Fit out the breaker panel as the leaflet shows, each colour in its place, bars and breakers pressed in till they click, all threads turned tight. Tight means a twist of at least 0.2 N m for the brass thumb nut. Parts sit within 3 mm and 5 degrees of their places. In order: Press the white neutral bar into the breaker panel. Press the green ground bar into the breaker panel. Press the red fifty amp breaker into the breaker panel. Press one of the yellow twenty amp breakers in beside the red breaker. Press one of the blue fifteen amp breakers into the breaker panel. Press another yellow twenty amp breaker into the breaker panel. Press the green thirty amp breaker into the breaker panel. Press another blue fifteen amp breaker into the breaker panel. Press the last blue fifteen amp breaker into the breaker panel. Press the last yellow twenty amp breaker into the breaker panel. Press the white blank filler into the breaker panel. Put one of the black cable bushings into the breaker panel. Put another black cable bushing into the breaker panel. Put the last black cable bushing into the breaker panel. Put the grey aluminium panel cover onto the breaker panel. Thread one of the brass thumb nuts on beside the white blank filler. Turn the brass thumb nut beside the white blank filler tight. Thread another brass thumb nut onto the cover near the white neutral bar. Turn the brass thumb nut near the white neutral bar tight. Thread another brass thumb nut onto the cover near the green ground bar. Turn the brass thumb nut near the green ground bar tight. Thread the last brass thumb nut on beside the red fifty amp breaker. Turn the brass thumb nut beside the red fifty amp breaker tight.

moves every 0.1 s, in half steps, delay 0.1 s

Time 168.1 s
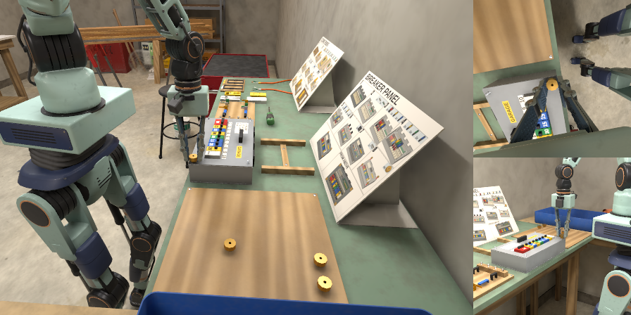C531 R474598419499600500402500518023e436455388

R500502503500612500500
R500502503500614500500
R501502502500614500500
R501502502500616500500e503492535
R501502502498612501500
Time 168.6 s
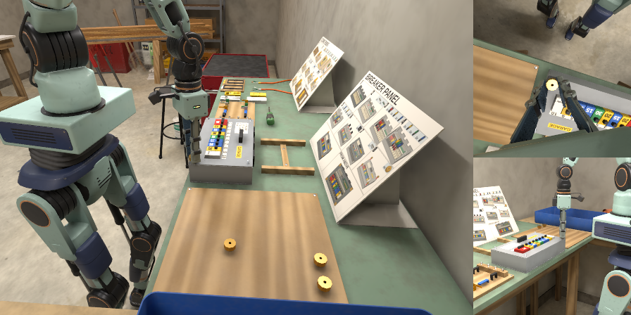C531 R474598419499600501469499595023e437451399

R501502502498612501500
R501502502500614500500
R501502502499616498500
R501502502497614500500
R501502502498614501500
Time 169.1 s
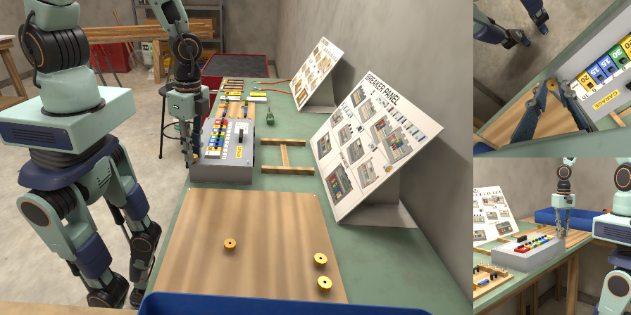C531 R474598419500600501568499574023e437449409

R501502502500616500500e501498529
R501502502500616500500
R501502502498614501500
R501502502498614501500
R501502502498612501500
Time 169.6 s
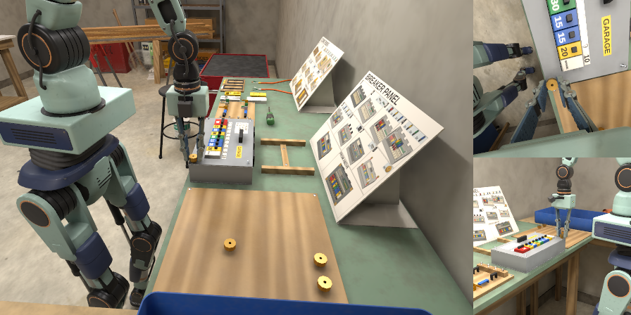C531 R474598419501600501597500476023e437449417

R501502502498602501500e502500523
R501502502500588500500
R501502502499582498500
R501502502499578498500
R501502502500550500500
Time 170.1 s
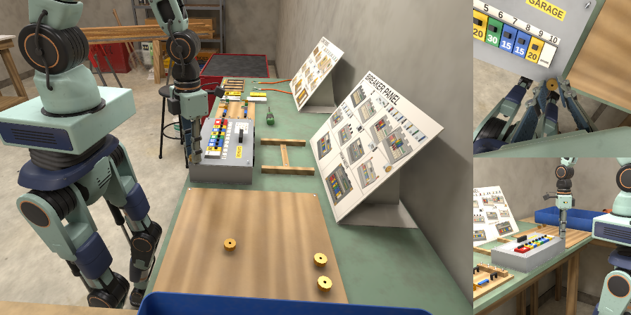C531 R474598419501600500546499411024e437449423

hold
R498502501500508500500
hold
hold
R498502501501504502510
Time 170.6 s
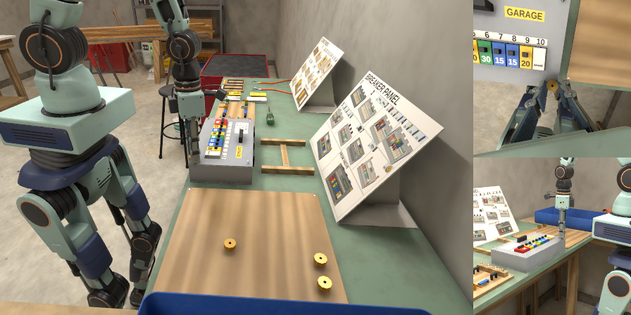C531 R475598419501600499533499406024e437449424

hold
hold
hold
R499498498500494500500
R499486498500472500500
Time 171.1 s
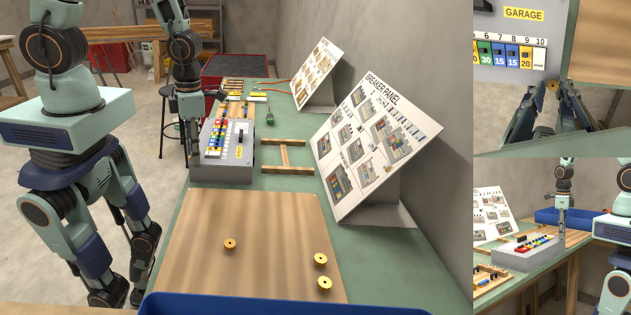C531 R474599419501600500532500405034e437449423

R500472497500452500500
R505460489500458500500
R511454475500470500505
R525468442500466500500
R539490412500452500500
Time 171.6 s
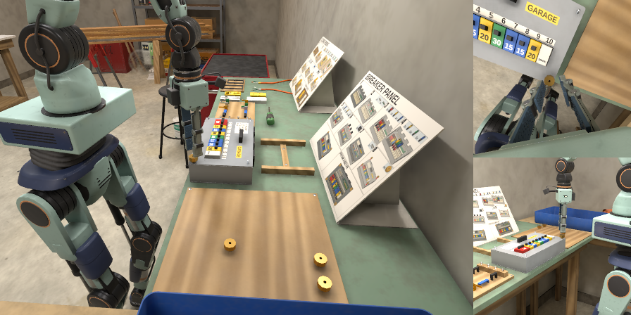C531 R476590415501600500561499421038e429445419

R548510393500442500500
R548522390498440501500
R547526391498438501500
R546528394500440500500e542536422
R547528391499440498500e535540415
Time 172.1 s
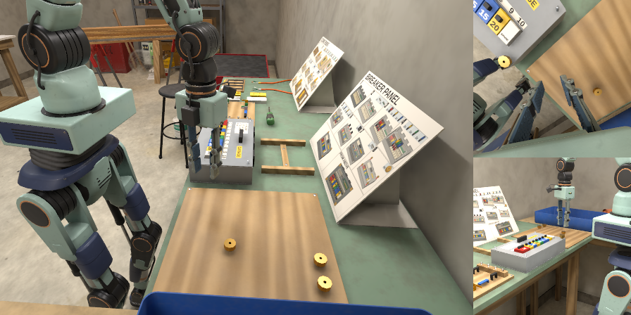C531 R488593386500600500593500463039e441453402

R546528394499440498500e528544420
R546530397499440498500
R542534402499444498500
R533536426499458498500
R521534455499474498500
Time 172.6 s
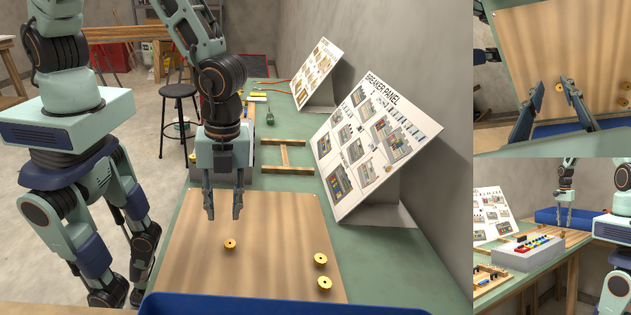C531 R500602359500600501599500515039e448467381

R510524480499488498500
R502514493
R500506500
hold
hold
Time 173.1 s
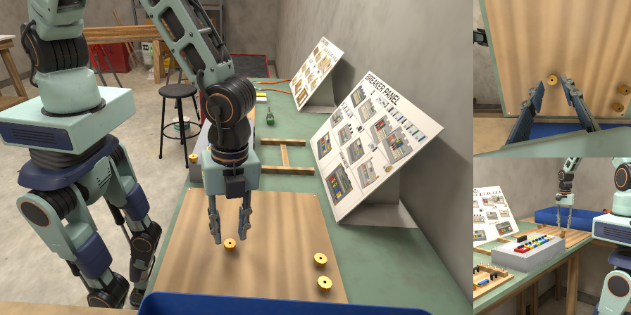C531 R502606355501600501597499523039e450470379

hold
R500514500
R500528500
R500534500
R501528502
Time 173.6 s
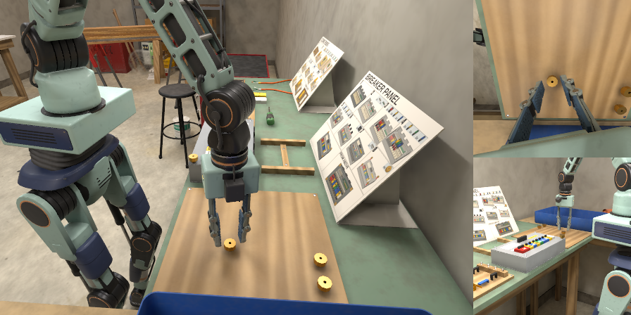C531 R502610355501600500597499523039e452472378

R501516502
hold
hold
R498500501500500500475
hold
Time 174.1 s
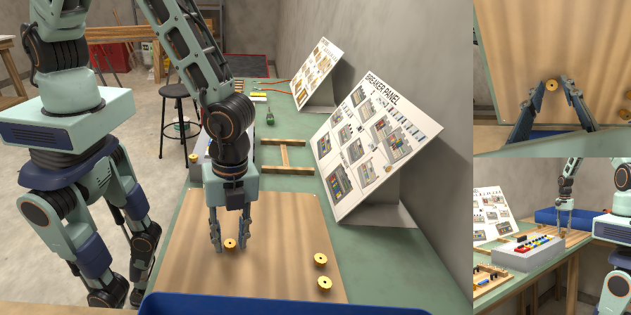C531 R502613355501600500597499523037e453474377

hold
hold
hold
hold
hold
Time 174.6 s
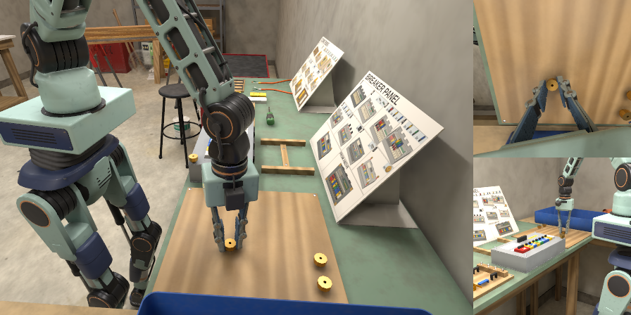C531 R502613355501600500597499523024e453474377

hold
R501472502500498500500
R502444506500492500500
R503426528500468500500
R505428551500440500500
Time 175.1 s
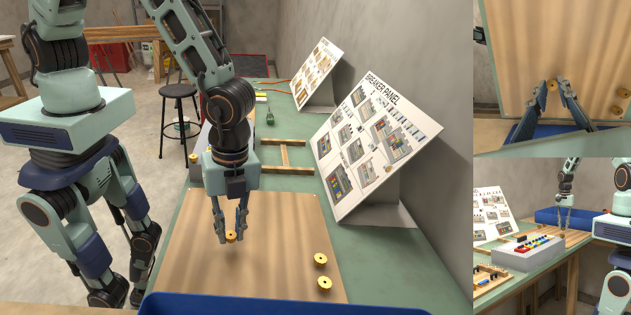C531 R502603358501600500594499534023e448467381

R506446570500418500500
R509464583500402500500
R508484586498398501500e488488507
R509492587501396502500e494494502
R509494590501394502500e500498503
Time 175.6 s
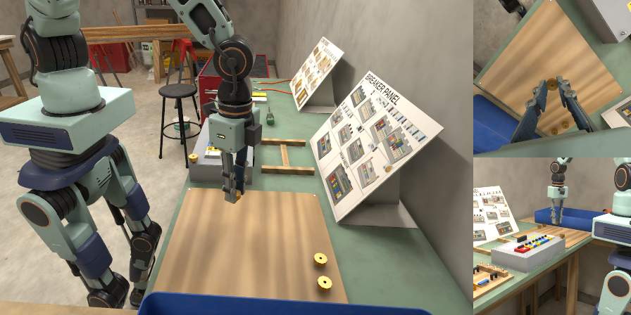C531 R504594379501600500534500594023e443461385

R509494590500394500500
R508496588500396500500
R508496588501396502500
R509496587501396502500
R511496589500396500500
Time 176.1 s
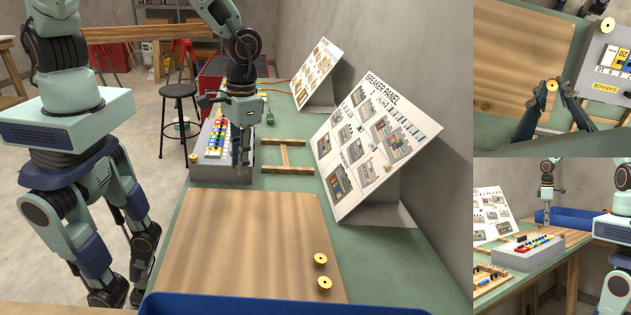C531 R507593403500600500439500579023e446462387

R509496587500398500500e519516496
R508496588502396499500
R509496587503396500500
R509496590500396500500
R511496589500396500500
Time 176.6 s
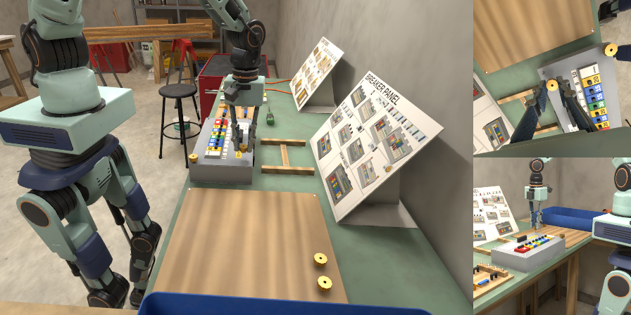C531 R509592427501600500400501495023e453467387

R511496589500396500500e541534505
R508496586500398500500e542538506
R508496588500396500500e544540512
R507494591500394500500
R511494589502396499500
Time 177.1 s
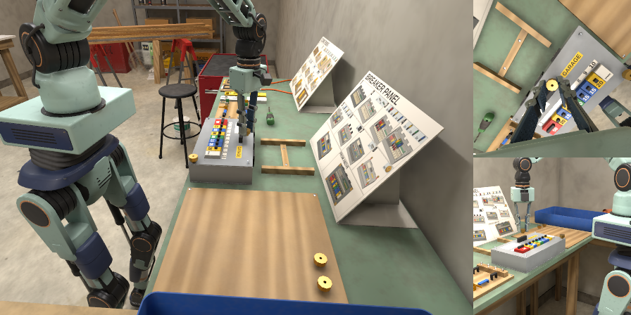C531 R512591452500600500449500414023e465477391

R509496587502396499500
R508496588500394500500
R509496590500394500500e545550541
R509498590500394500500e543552545
R508502586502400499500e537546550
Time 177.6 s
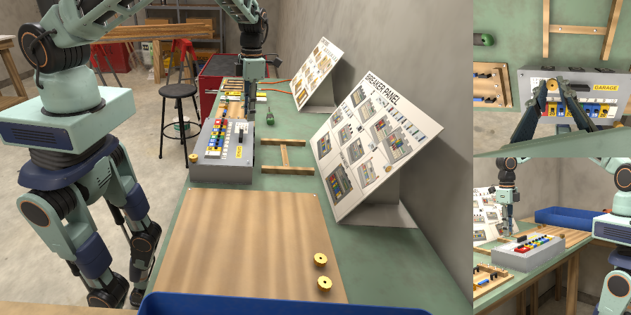C531 R514590475500600500544500410023e477490402

R509504583502404499500e531544552
R506512565502422499500e525538544
R503518545500444500500e518532534
R502518523502472499500
R500512507502492499500
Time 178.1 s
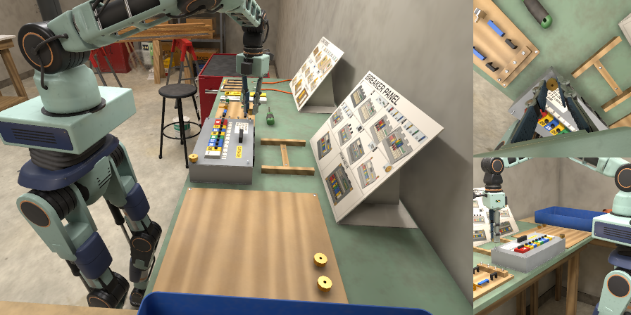C531 R516593491500600500588500452023e483499412

R499506498
R500502497500500500500
hold
hold
R500502500
R500504500
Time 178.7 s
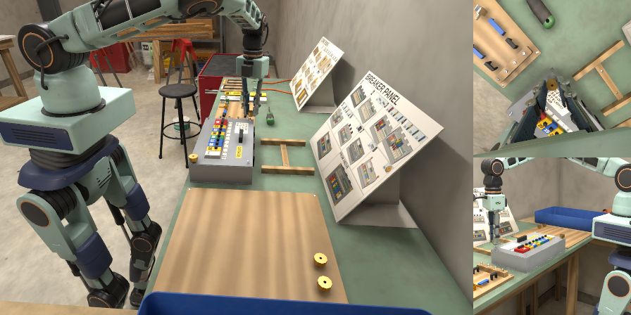C531 R516594491501600501588500452023e483499412

R500508500
R500512500
R500516500
R500516500
R500512500
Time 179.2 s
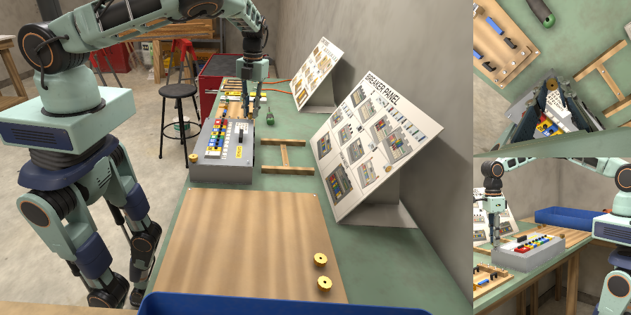C531 R516597491501600501588500452023e484501412

hold
hold
R501504502500548500500
R500504500500598500500e495482511
R500504500500618500500
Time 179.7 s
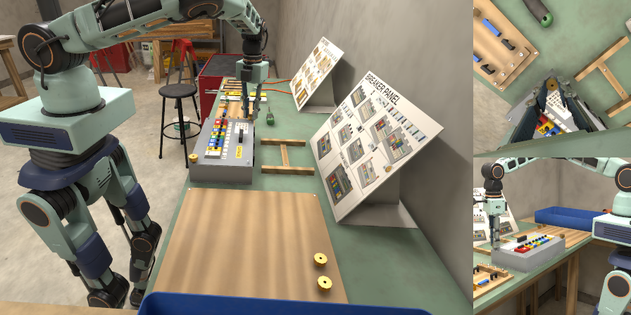C531 R516598491501600501574500433023e483499414

R500504500500618500500
R500504500499620498500e490474520
R500504500499620498500
R500504500500618500500
R500504500500618500500e489476523
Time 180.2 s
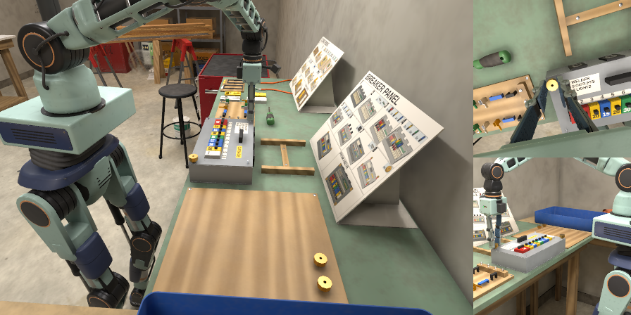C531 R516598490501600500474500403023e480491419

R498504501499618498500
R500504503499622498500
R500504503499620498500e487478527
R500504503500620500500
R500504503500620500500
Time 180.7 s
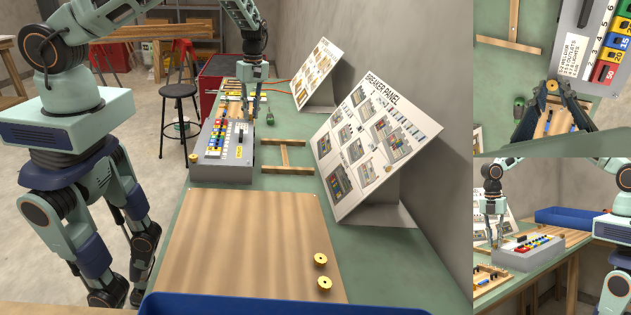C531 R516598490500600499402500479023e477485425

R500504503499622498500
R500504503499620498500
R500504503499620498500e484480529
R500504503499618498500
R501504502499620498500
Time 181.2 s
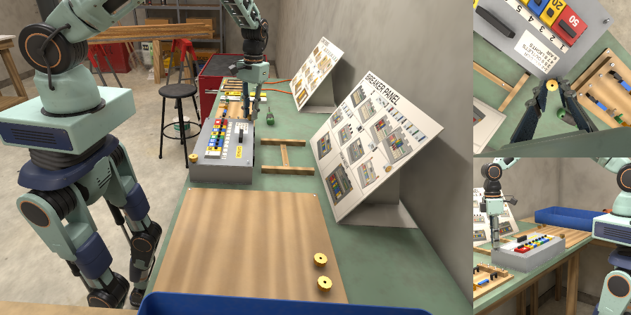C531 R516598490499600500438499578023e472479433

R501504502499618498500
R502504503499620498500
R502504503499620498500e482486533
R502504503499618498500
R502504503499618498500
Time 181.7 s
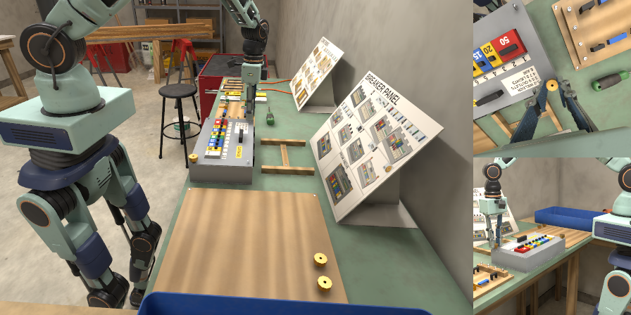C531 R516598491499600501541499591023e467474441

R502504503497620500500
R502504503497618500500
R502504503499620498500
R501504502499620498500e480494534
R501504502499622498500
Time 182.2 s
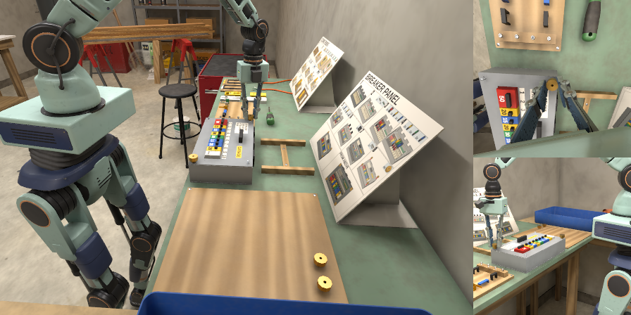C531 R516598491500600501600500506023e462472450

R501504502499622498500
R501504502499614498500e469502555
R501502502499570498500
R502502503497526500500
hold
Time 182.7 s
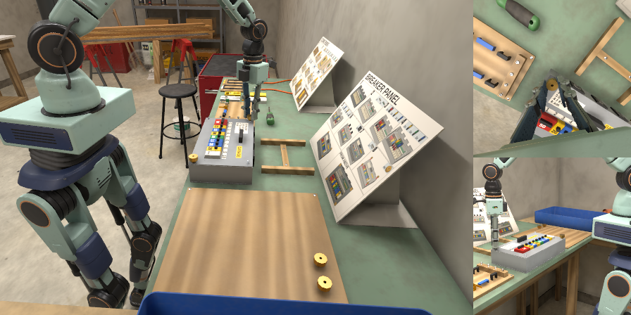C531 R516598491501600501569500428023e457471459

hold
R501502502502500499510
hold
R501502502499500498500
hold
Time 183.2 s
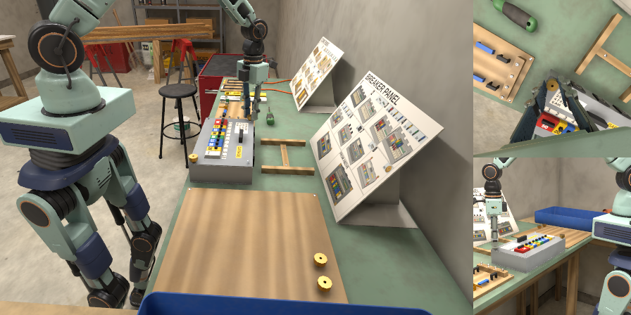C531 R516598491501600501568500427034e456471459

R500500500500492500500
R498496501500450500500
R497492500500406500500
R499492498501384502500
R500494500501380502500
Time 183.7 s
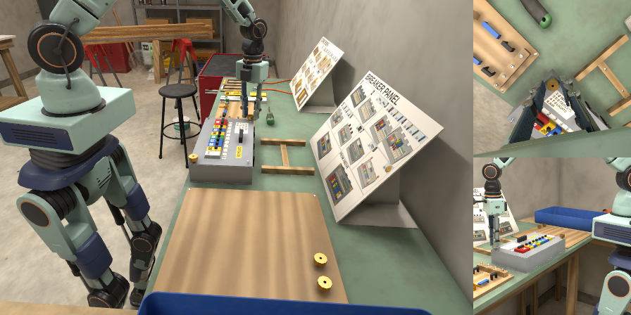C531 R516597491501600501594500466034e459471454

R500498500500380500500
R498500501500382500500
R499500498500380503500
R502500499500380503500
R500502500501380502500
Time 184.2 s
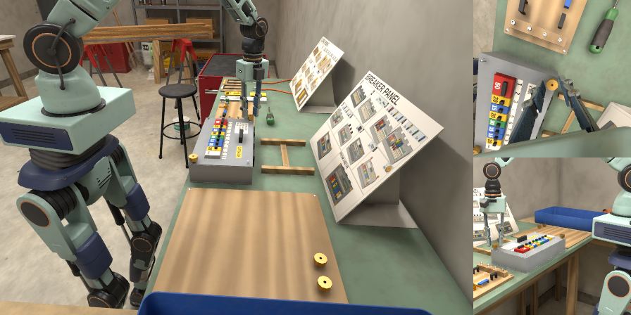C531 R516597491499600501571500570034e464472446

R498500501500382500500
R499500498500378500500e523514463
R499502498501380502500
R500502497501380502500
R500500500500380500500
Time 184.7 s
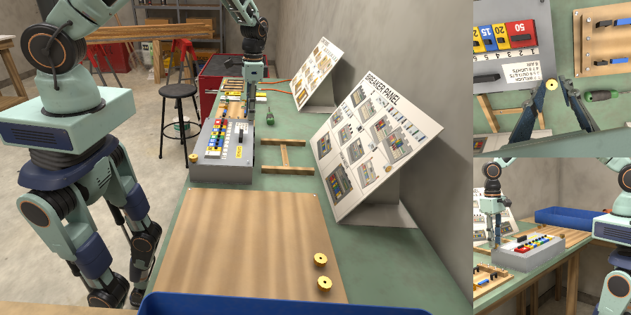C531 R516597491499600500469500595034e469476436

R500500500498380501500
R502500499498380501500
R502500499501382502500e521522465
R500500500501378502500
R500502500501382502500
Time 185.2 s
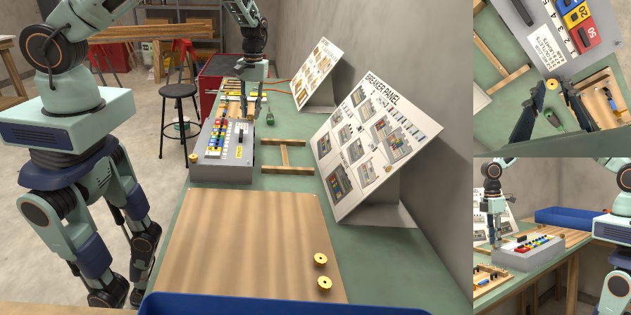C531 R516596490500600499401500512034e474481428

R500502503500382500500e519526471
R500500500500380500500
R500500500500380500500
R500500500500380500500
R500502500498380501500e515532474
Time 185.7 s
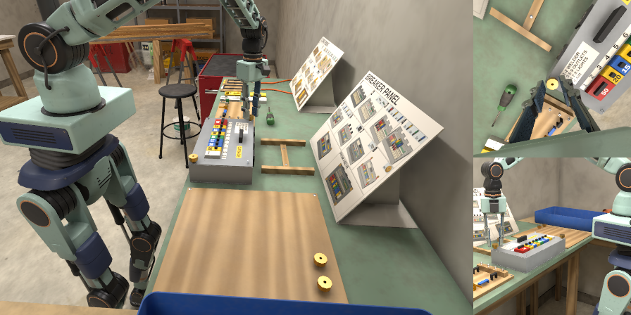C531 R516597491501600500446500416034e478487421

R500504500498380501500
R501504502501380502500
R501504502501382502500
R500504500500388500480e511530482
R500504500500430500500
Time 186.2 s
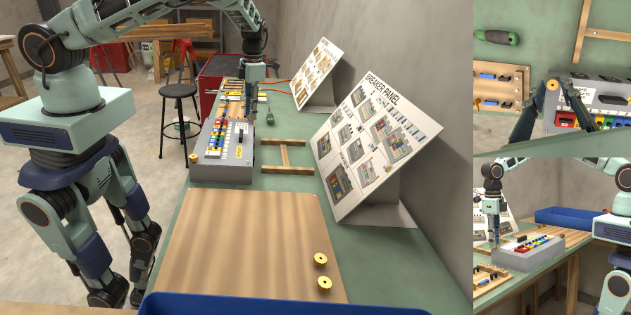C531 R516597491501600500551500414034e482496415

hold
hold
R500500500500500500500
hold
R500500500500508500500
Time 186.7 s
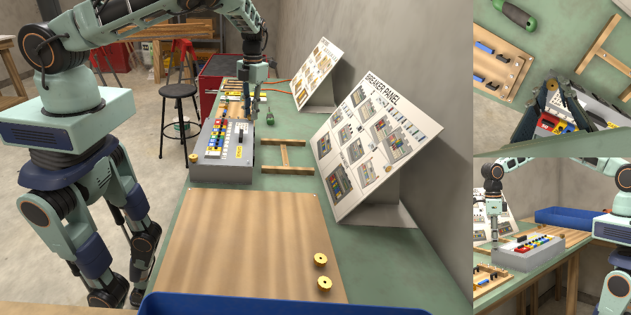C531 R516598491501600500569500427024e482497415

R500500500500550500500
R500502500500596500500
R500502500499616498500e490474520
R498502501499620498500
R498502501500620500500
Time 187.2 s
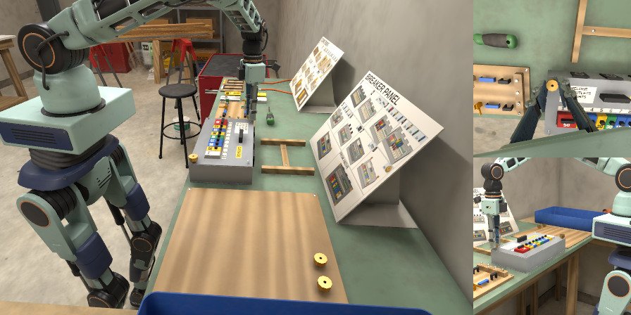C531 R516598490501600500506500400023e480491419

R498502501499620498500
R498502501499618498500e488476524
R498502501500618500500
R498502501500620500500
R500502503499622498500
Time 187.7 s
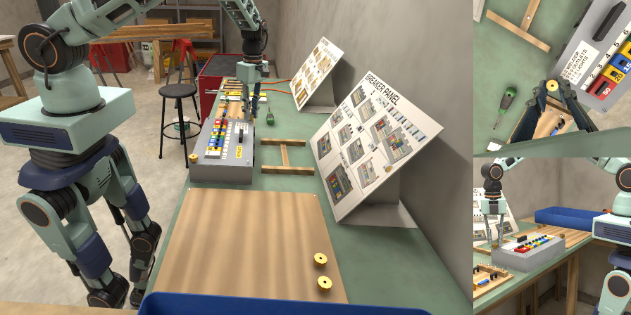C531 R516598490500600499413500452023e477484425

R500500503499620498500
R500500503499620498500e485480526
R500500503499620498500
R500500503499622498500
R500500503499622498500
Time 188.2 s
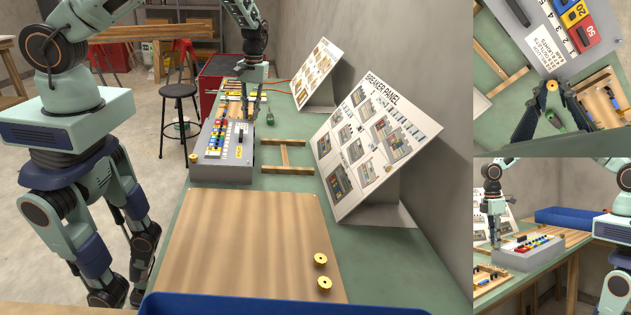C531 R516598490499600499418499557023e472479433

R500500503499620498500
R501500504499618498500
R501500504499620498500
R502500503498622497500e479486533
R501500502496622498500
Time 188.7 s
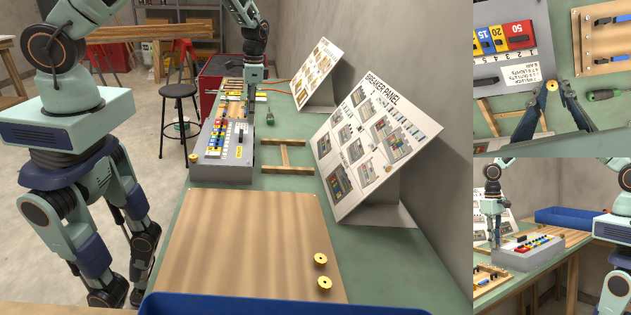C531 R515598491499600501516499599023e467474442

R501500502499622498500
R501500502499620498500
R501500502499618498500
R501500502499618498500
R501500502499622498500
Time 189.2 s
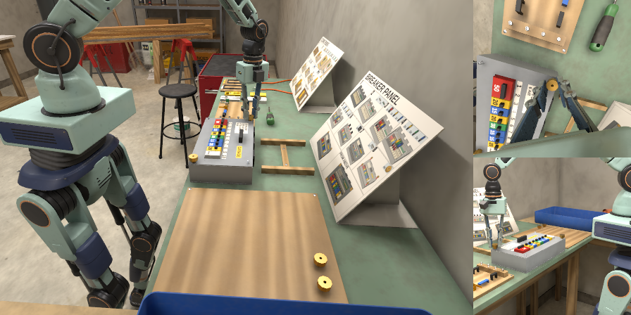C531 R516598491500600501596500529023e461471451

R501500502497622500500
R501500502497620500500e480500534
R500500500499612498500
R500500500499570498500e483500527
R500500500499526498500
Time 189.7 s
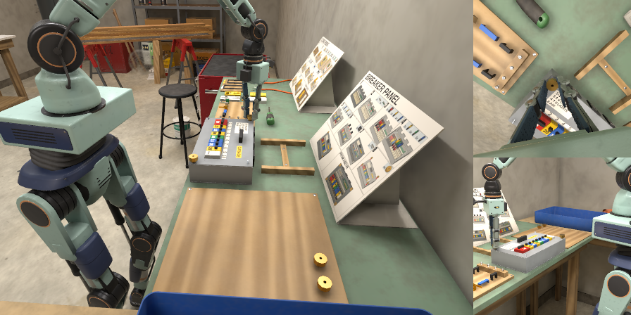C531 R516598491500600501572500430023e456471460

hold
hold
R498500501499500498510
hold
R500500500
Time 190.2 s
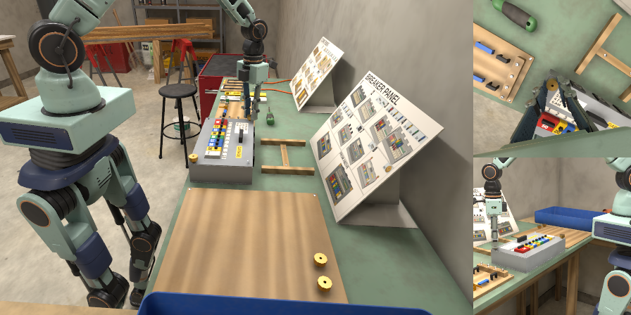C531 R516598491501600501568500427031e456471461

R502500499500498500500
R500500500500472500500
R500496500500426500500
R500494500500392500500
R500494500501380502500
